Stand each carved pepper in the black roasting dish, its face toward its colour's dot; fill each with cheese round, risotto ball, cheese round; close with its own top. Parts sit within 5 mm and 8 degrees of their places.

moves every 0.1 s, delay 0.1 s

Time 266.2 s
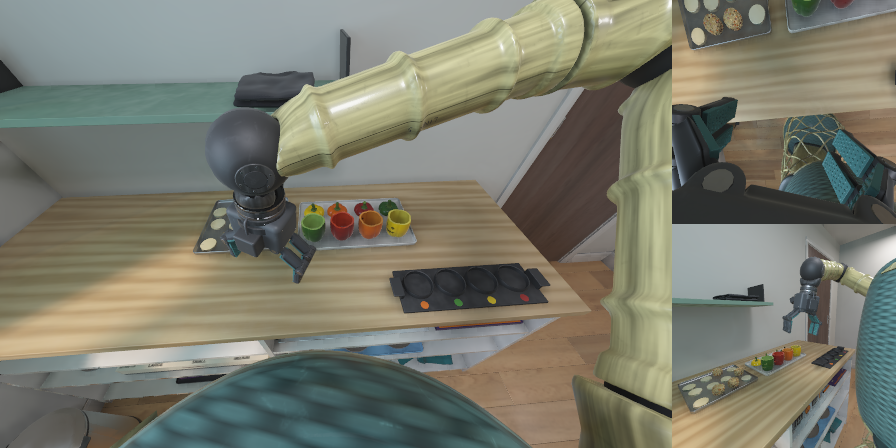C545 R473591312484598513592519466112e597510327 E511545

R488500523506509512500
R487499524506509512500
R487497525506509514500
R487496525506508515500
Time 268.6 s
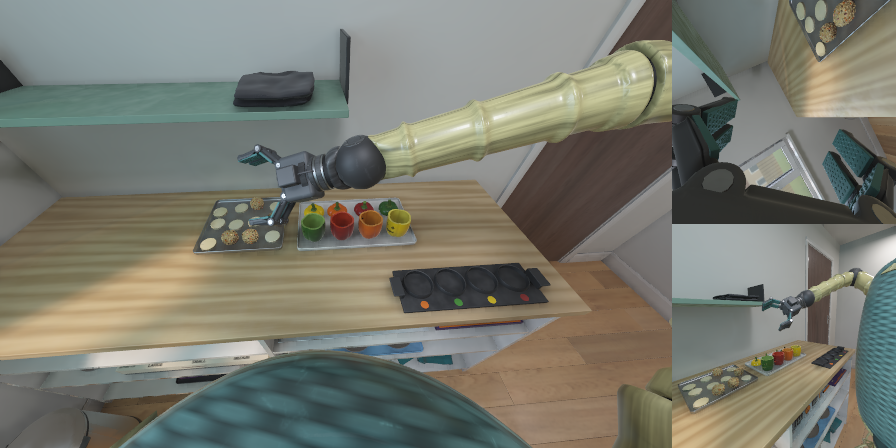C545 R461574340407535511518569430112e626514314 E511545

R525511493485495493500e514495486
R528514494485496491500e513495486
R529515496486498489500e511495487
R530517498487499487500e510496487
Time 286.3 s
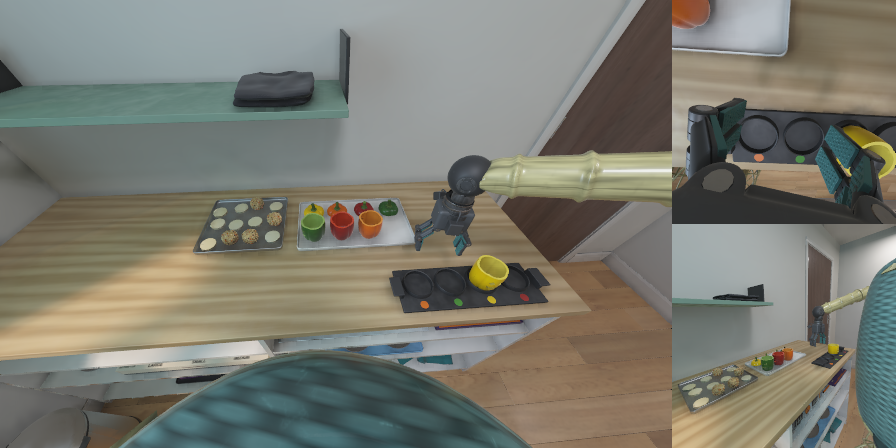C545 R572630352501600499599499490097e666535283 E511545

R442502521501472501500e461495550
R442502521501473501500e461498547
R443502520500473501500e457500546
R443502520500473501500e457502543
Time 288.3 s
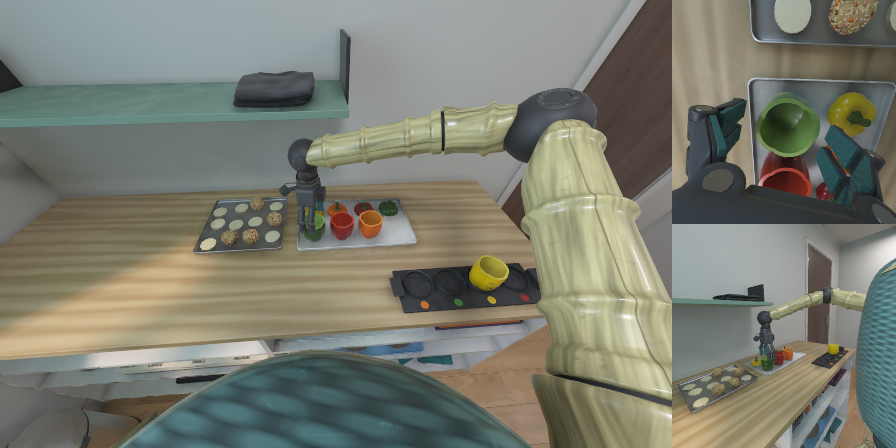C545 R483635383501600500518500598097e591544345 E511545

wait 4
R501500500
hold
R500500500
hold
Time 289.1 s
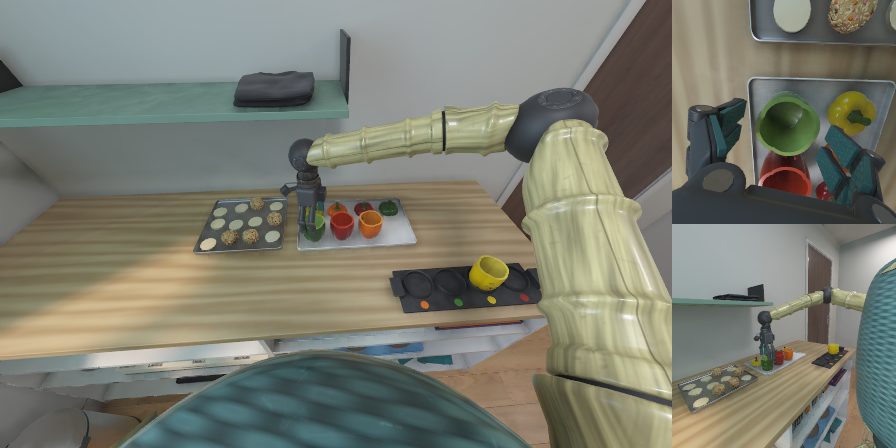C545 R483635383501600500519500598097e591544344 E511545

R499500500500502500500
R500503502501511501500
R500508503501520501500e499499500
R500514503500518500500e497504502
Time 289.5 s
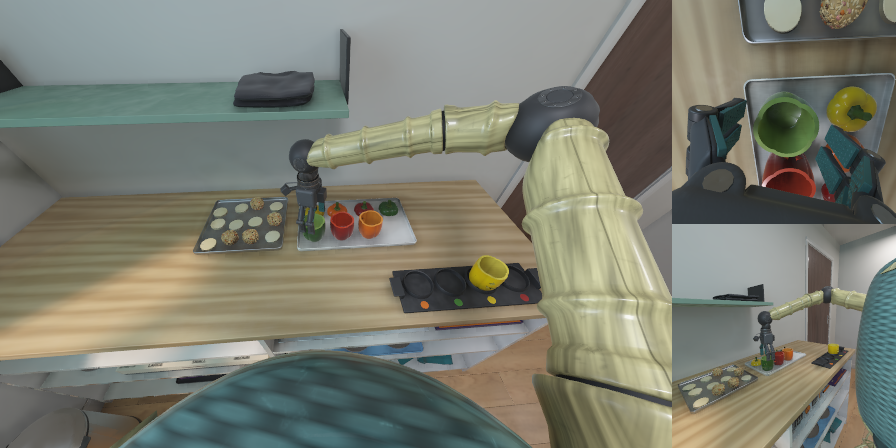C545 R483636384500600501530499595097e591543344 E511545

R500519502500511500500e496507503
R500517501500505500500e498508503
R500510500
R500504499
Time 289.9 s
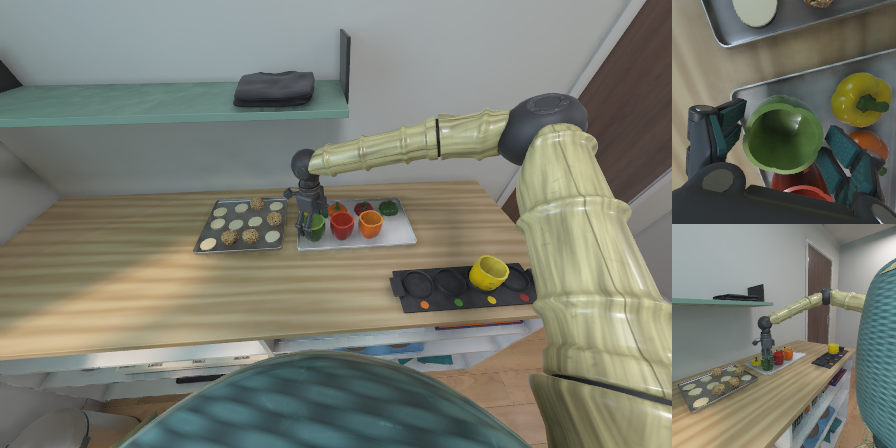C545 R483644385500600500544500590097e590546345 E511545

R499502499500500500473
hold
hold
hold
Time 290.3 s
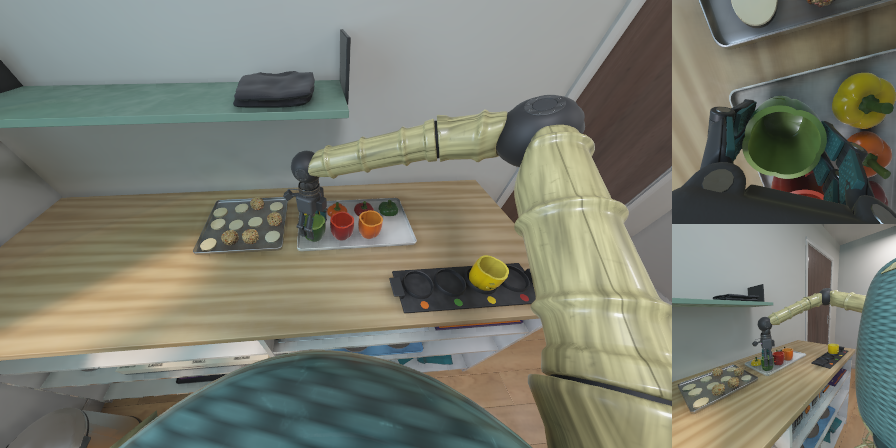C545 R483644385500600500544500590078e589546346 E511545

hold
R500500500
hold
R500500500500500500494
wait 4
R500494499
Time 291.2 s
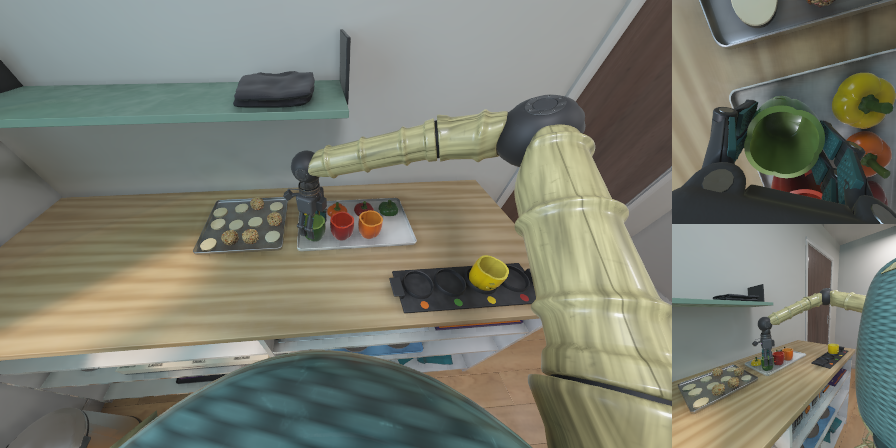C545 R483644385500600500544500590075e589546346 E511545

R500488496
R500485488500498500500
R500485478500496500500e507490495
R502485464500492500500e513490493
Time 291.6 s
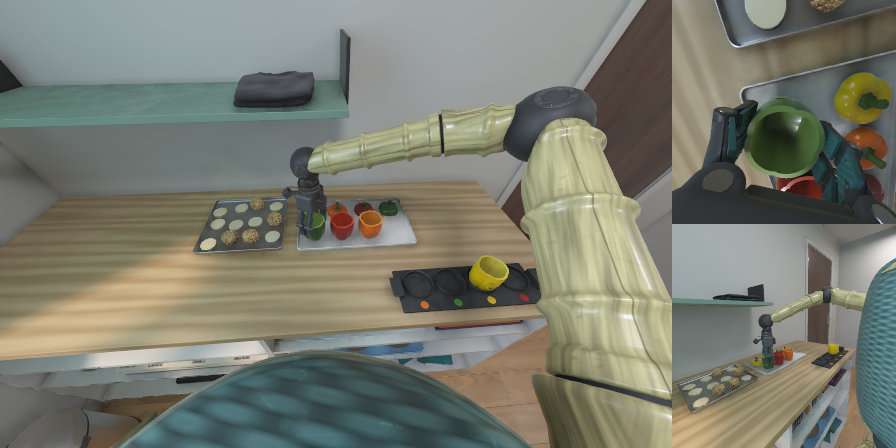C545 R483640381500600500542500591075e590543345 E511545

R507486454500487500500e518487490
R517489450499484500500e524489488
R527493450499482500500e533491485
R538496456499481500500e541495482
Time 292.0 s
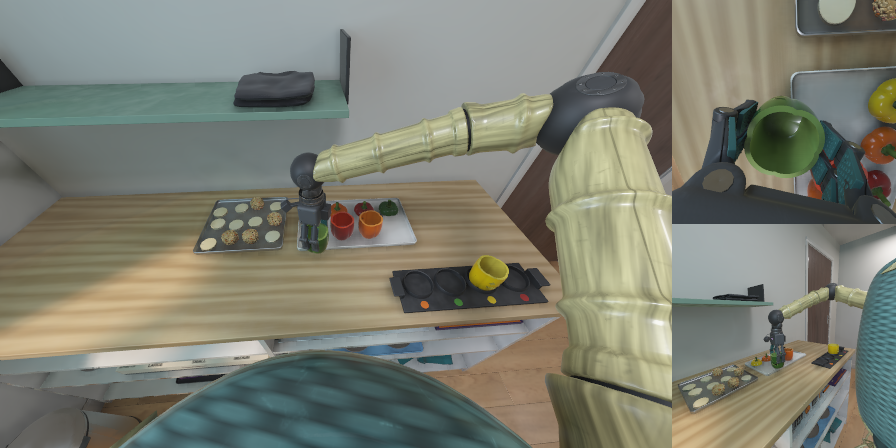C545 R489634361500600501523499597075e598538341 E511545

R548497464499481499500e549499478
R554497474498482499500e554502473
R558497482499482499500e557504468
R560496488499481499500e559505464
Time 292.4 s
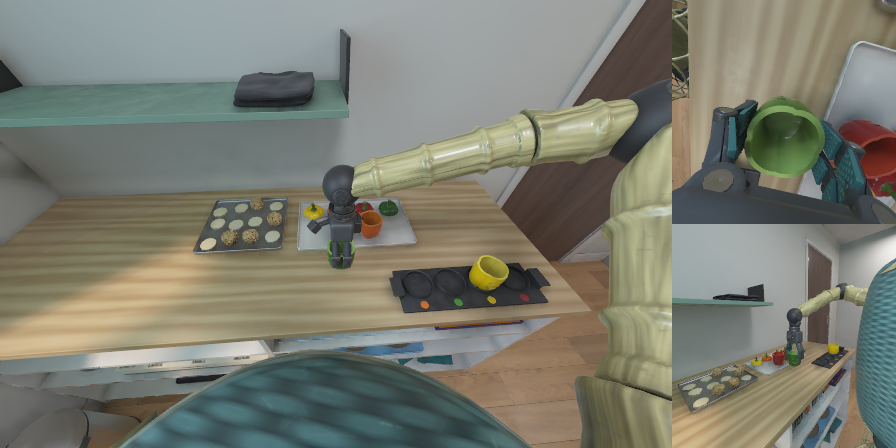C545 R510633347500600501495499600075e619536331 E511545

R561497491499481499500e557507461
R561498493499482499500e556508457
R562499493499481499500e553511454
R561499493500481499500e551513451
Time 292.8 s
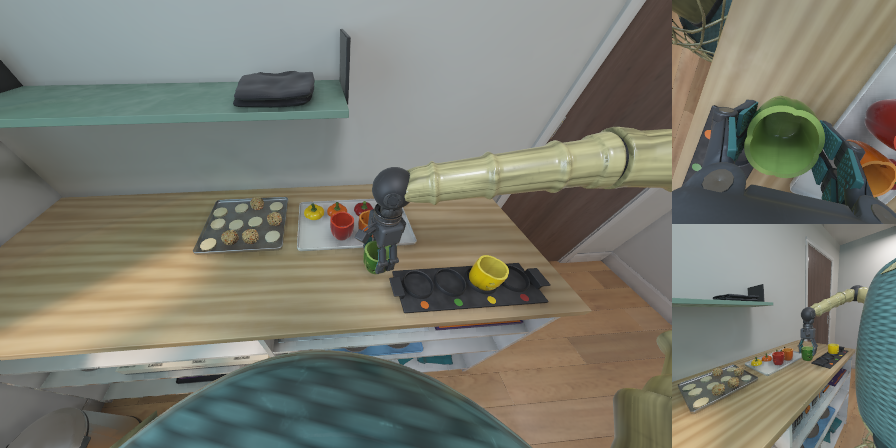C545 R536632343500600500467499594075e644540314 E511545

R560500492500482499500e547514448
R559501492499482499500e543515447
R556501493499483499500e537515449
R550502495500485499500e530515454
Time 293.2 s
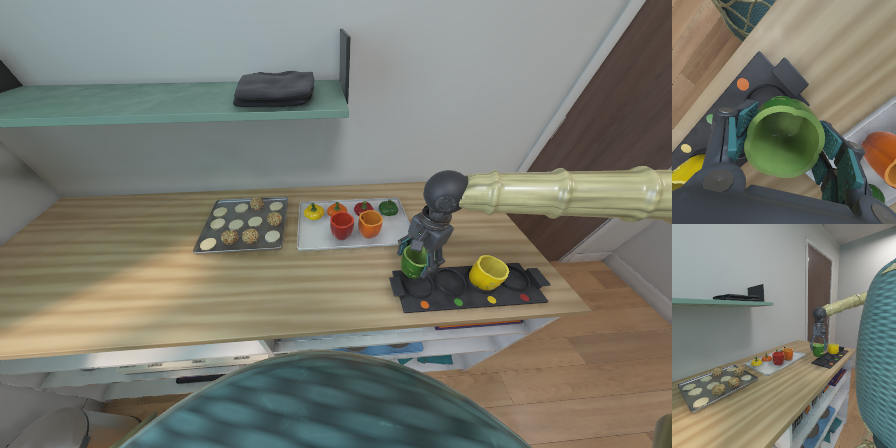C545 R562632340499600500442500582075e665546291 E511545

R545503495500487499500e524514458
R539504495500489499500e520513463
R532505496500491499500e515511470
R525506497500494499500e511511477
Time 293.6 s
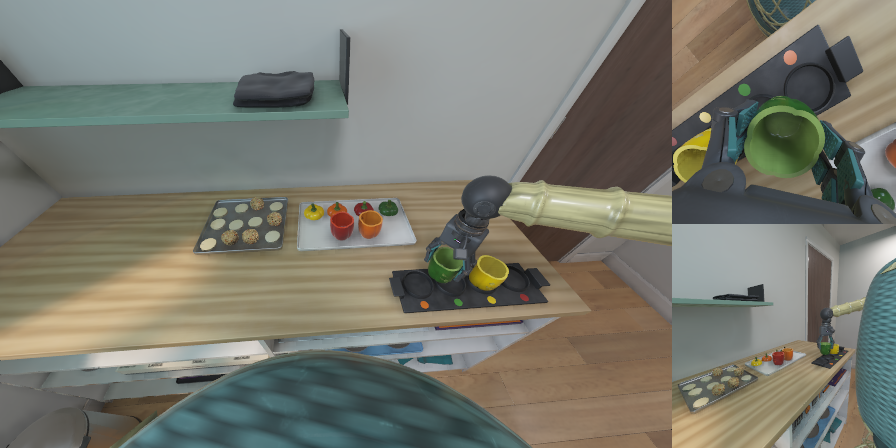C545 R580634338500600501428499570075e676553272 E511545

R519506498499496500500
R513506499
R507505500
R502502500
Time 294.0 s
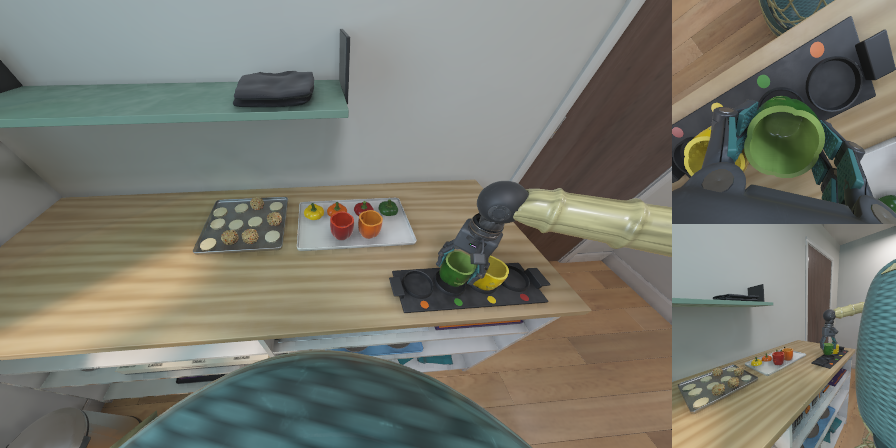C545 R588636337499600500425500566075e680557264 E511545

R500500500
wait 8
R499499500
hold
hold
R499504499500499500500
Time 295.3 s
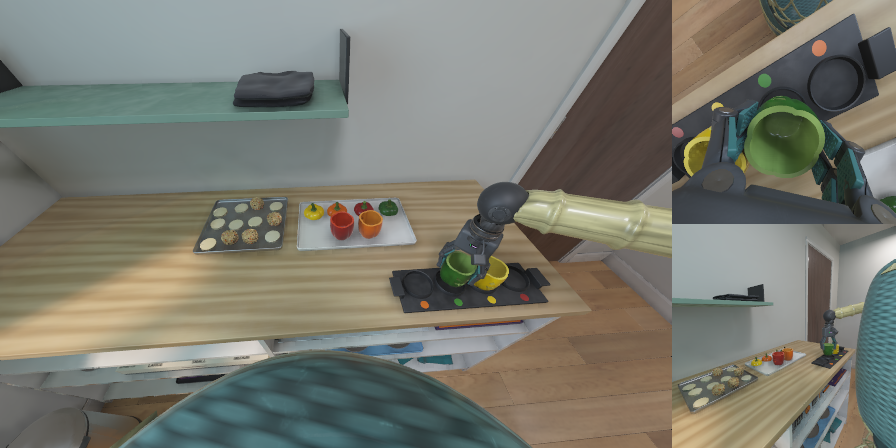C545 R588637337500600500425500566075e680557264 E511545

R499509498
R500511499500499500500
R500511500
R499508500
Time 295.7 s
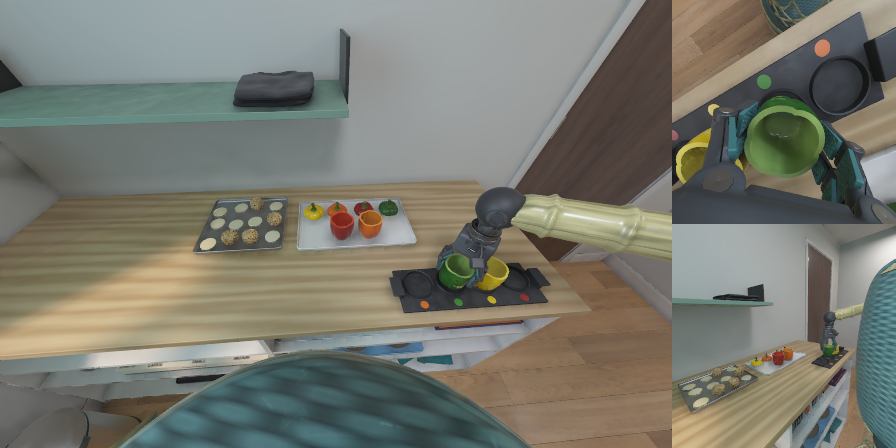C545 R588640337500600500424500565075e680558264 E511545

R499505500
hold
hold
hold
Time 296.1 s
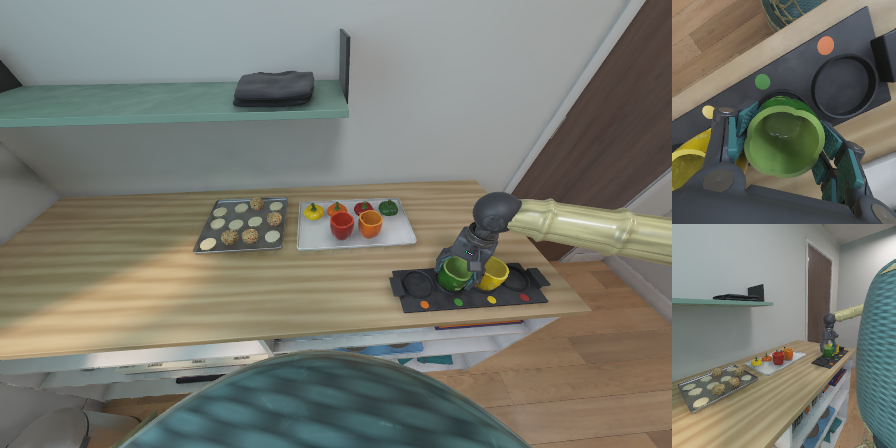C545 R588643337500600500424500565075e680559265 E511545

R499500500500500500512
hold
hold
R500500499
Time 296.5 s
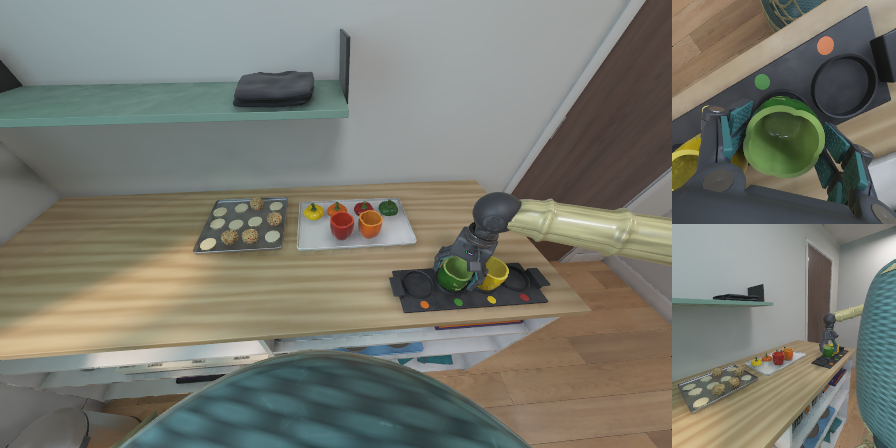C545 R588643337499600500424500565087e680559265 E511545

hold
hold
hold
R499493500
R499485500
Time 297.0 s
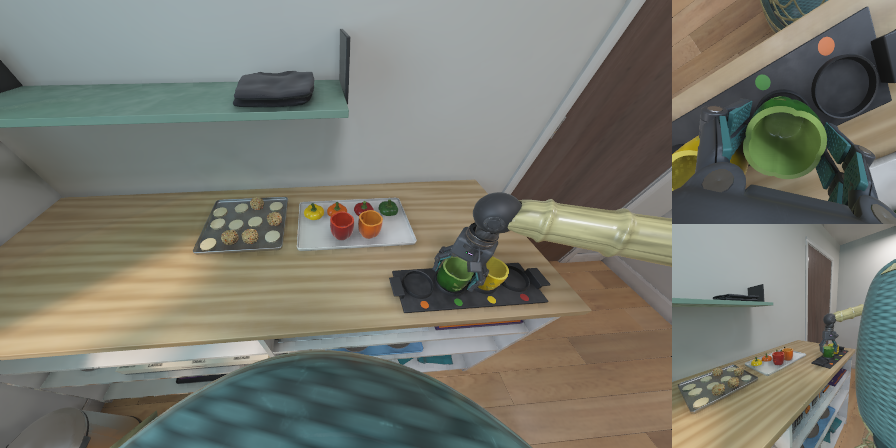C545 R588643337499600500424500565087e680559265 E511545

R498475501e499494498
R495470503500502500500
R487476508500508500500
R479486513500514500500
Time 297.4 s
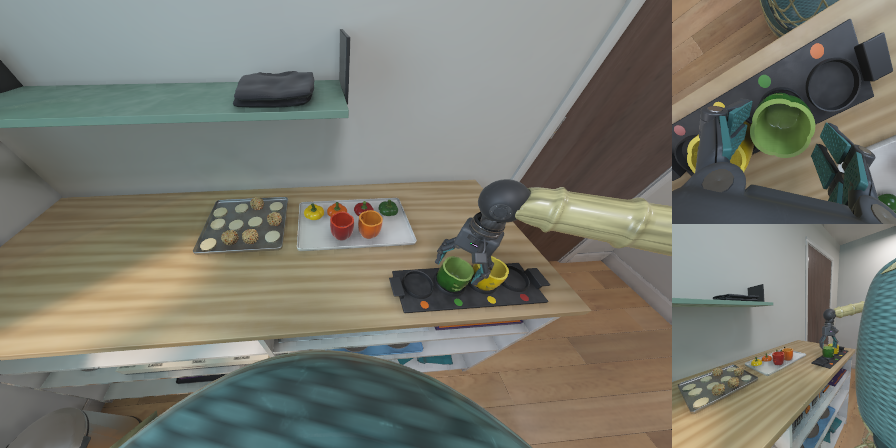C545 R587633337499600500425500566087e680556264 E511545

R476493515500521500500
R476498514500526500510e485490529
R477500514500528500500e485492529
R477500514500528500500e485491527
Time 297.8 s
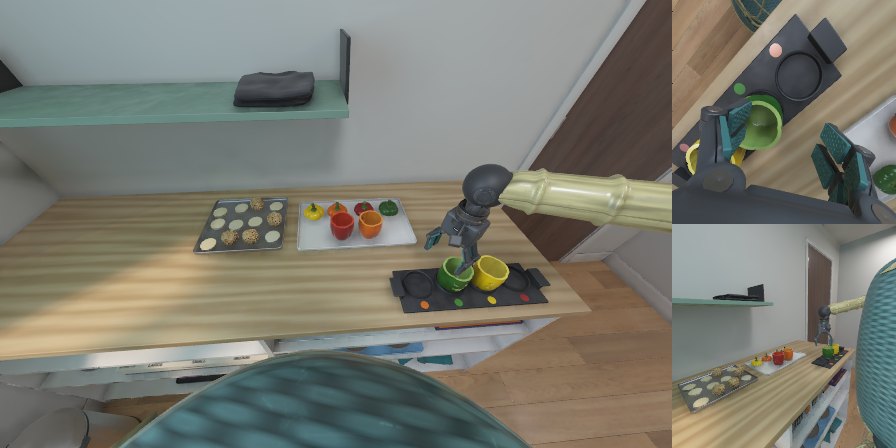C545 R578629343500600500448500585088e674550275 E511545

R477500514500528500500e484490526
R477500513500528500500e484491525
R478500513501528500500e483491524
R478501513501528500500e482490523
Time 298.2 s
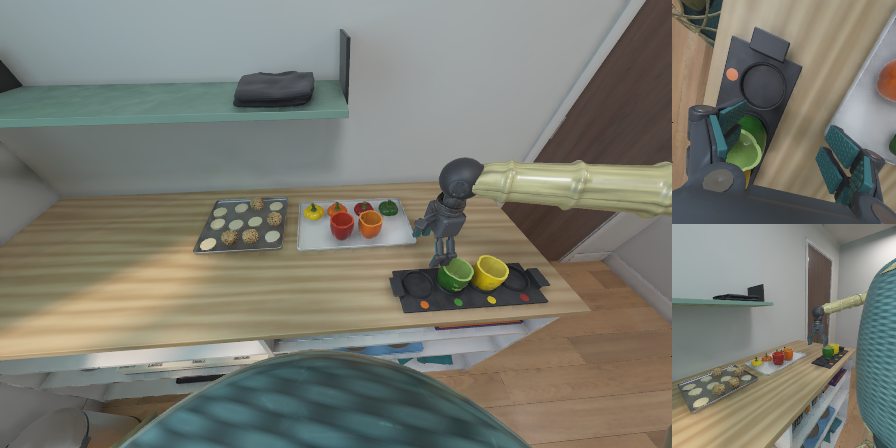C545 R568630349500600499488501599097e667545287 E511545

R478501514500528500500e482492523
R477500514500528500500e483493522
R477500513501528500500e482492521
R478501513501528500500e481492521
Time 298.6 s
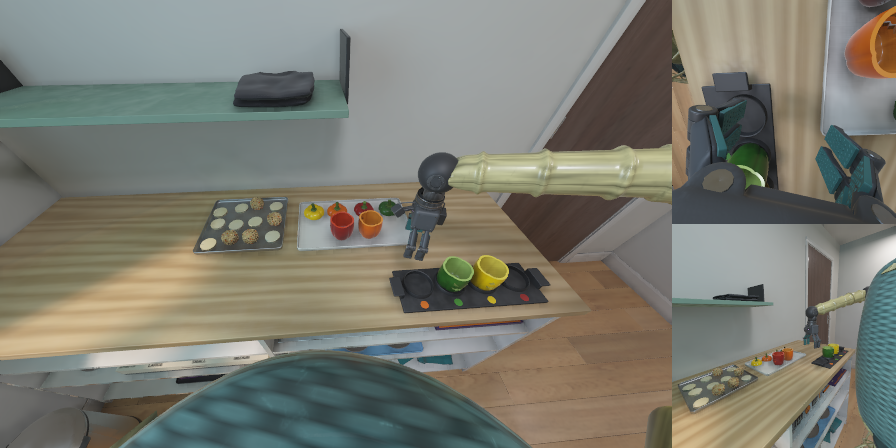C545 R558630355500600499530500595097e659542298 E511545

R478501513500528501500e480492520
R478501514500528501500e480492519
R477500514501528500500e479492519
R477500513501528500500e477492519
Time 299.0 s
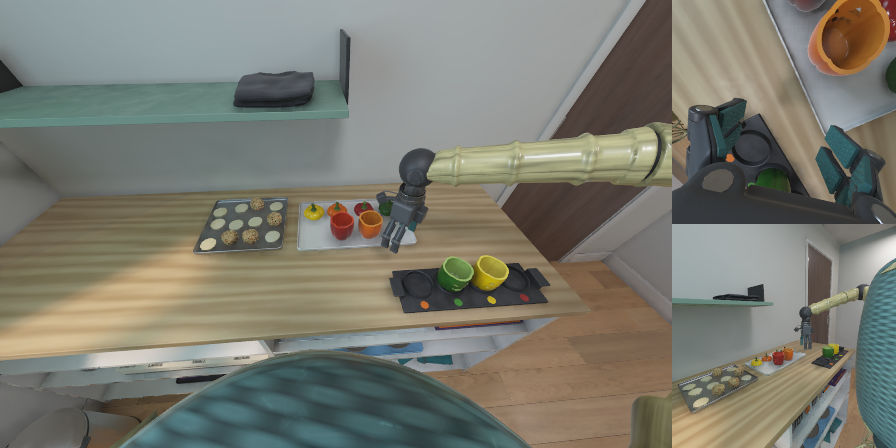C545 R548631361500600499567501574097e650538307 E511545

R477500513500528500500e479494518
R478500514500528500500
R478500513501528500500
R478500513501528500500e478492515
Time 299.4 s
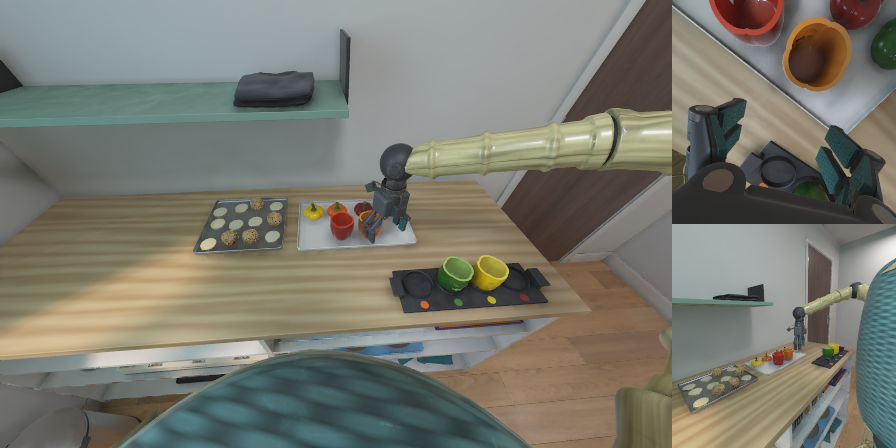C545 R538631367500600499592500539097e639535315 E511545

R478501513501528501500e478495515
R478503514501528501500e477495515
R478506514501528500500e475496516
R477508513500528500500e474498516
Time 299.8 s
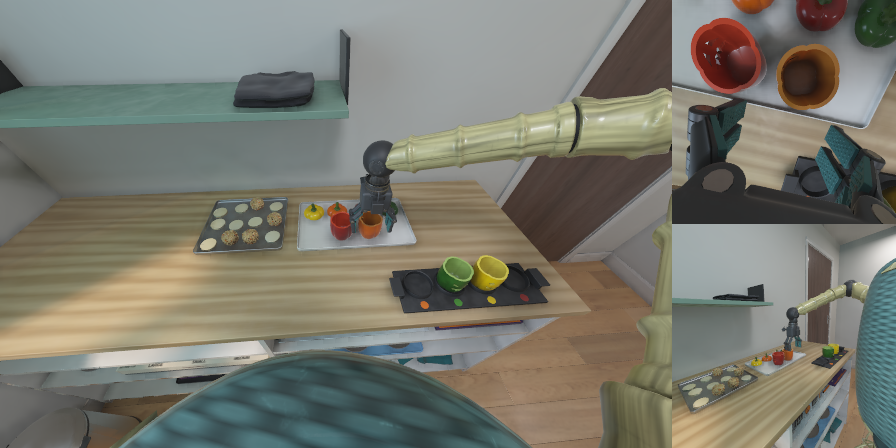C545 R529632373500600500600500497097e629532322 E511545

R477508513500528500500e474498515
R478507513501528501500e475496513
R478504513501528501500e475495512
R478501513501528500500e474495511
